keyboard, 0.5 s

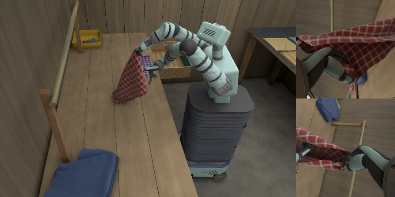R -34 670 1175, -53 71 47, -66 0 -75, 0, tips 10 35 105, 18 39 104, 3 41 107. L 9 855 1150, -27 70 -66, 88 46 14, 61, tips 12 -3 105, 18 -76 105, 4 -76 105. Base. Camera 1893, 2 66 75, 100 -4 0

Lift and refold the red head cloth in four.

L> a2 r1 s7 x23 thumb 0 -12 1 index -1 13 0 middle 0 13 0
